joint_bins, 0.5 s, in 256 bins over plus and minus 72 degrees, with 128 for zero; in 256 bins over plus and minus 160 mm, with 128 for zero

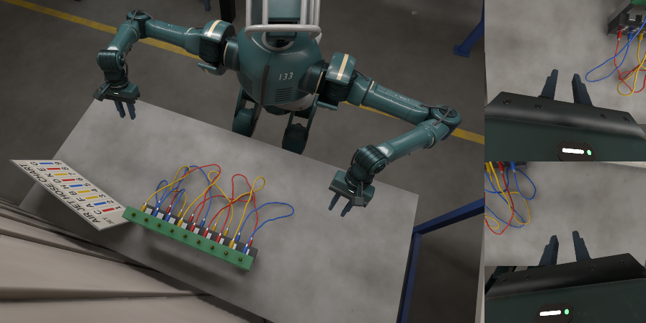R joints 120 97 -97 119 -86 94 13, 361 -432 1033, 32 6 -95, 17 -99 -1, 28. L joints 109 84 -92 124 -93 81 32, 423 344 1027, 43 -6 -90, -15 -99 -1, 29. Torso joints 353. Base. Camera 742 191 1935, -36 -18 -91, -37 93 -3

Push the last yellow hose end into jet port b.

128 128 128 128 128 128 128 66 129 147 135 120 138 142 98 66 128 128 128 128
